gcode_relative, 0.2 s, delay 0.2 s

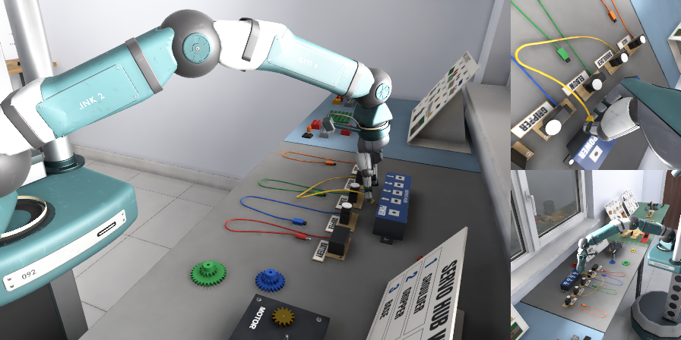R 493 520 56, 28 -43 -86, -12 87 -47, 2, tips 16 35 125, 15 59 127, 7 45 63. Base. Camera 636 -205 452, -46 77 -44, 85 52 1

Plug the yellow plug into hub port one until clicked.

G91 G1 X3.6 Y0.1 Z2.5 A5.1 B-5.2 C2.3 S0.0
M100 (middle) 0.0 -0.7 1.0
